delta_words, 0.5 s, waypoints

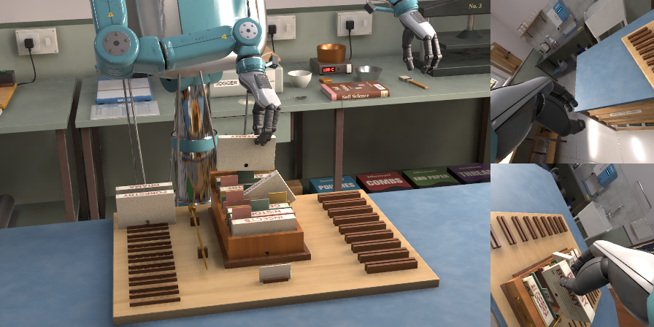R 20 487 1436, -19 98 -3, 48 6 -88, 11, tips 20 34 124, 15 62 125, 3 58 124. L 424 409 1728, 0 100 0, -63 0 78, 29, tips 15 -25 124, 21 -69 125, 4 -69 125. Base. Camera 690, -1 36 93, 100 3 0

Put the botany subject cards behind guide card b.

R down 35 tipaway 0 close 11t497535483i505476490m501490495 L right 0t500500500i500500500m500500500 B500500500
